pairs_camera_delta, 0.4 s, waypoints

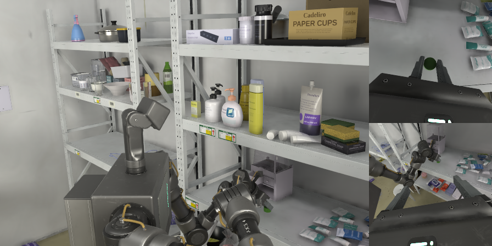R 181 262 1200, 25 19 95, 97 -9 -23, 110. L 370 369 1645, 62 60 50, 48 21 -85, 31. Camera 867, -4 -97 -26

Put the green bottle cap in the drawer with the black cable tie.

R: position x=+0 y=+0 z=+1 | L: position x=-11 y=-106 z=+92 rotation rx=+2.8 ry=-9.9 rz=-7.4 grip=-5
